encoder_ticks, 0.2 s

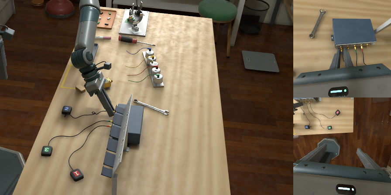R joints 122 56 -94 124 -63 98 -110, 445 -272 390, 0 0 -100, 0 -100 0, 128. L joints 85 34 -116 106 -139 56 -70, 680 142 32, 53 -10 -84, 19 -96 23, 14. Torso joints 735. Camera 1087 -1056 1136, -17 76 -63, 96 27 8
3434,2679,973,3463,1333,3160,797,128,3020,2430,729,3260,461,2681,1254,14,735

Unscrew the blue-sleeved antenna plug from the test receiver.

3435,2680,974,3464,1334,3160,797,128,3072,2263,662,3172,613,2892,1164,14,735
